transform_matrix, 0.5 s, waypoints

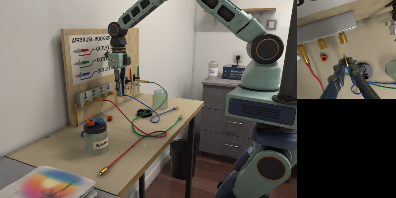R 596 145 115, -1 -1 -100, 14 -99 1, 11. Base. Camera -136 971 407, 55 -79 -29, -82 -57 0
matrix: 0.990 0.142 -0.008 0.596 0.142 -0.990 -0.011 0.145 -0.010 0.010 -1.000 0.115; gripper: 0.011
base: 0.000 0.000 0.000

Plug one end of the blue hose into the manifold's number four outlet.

matrix: 0.990 0.142 0.000 0.609 0.142 -0.990 -0.006 0.147 0.000 0.006 -1.000 0.113; gripper: 0.000
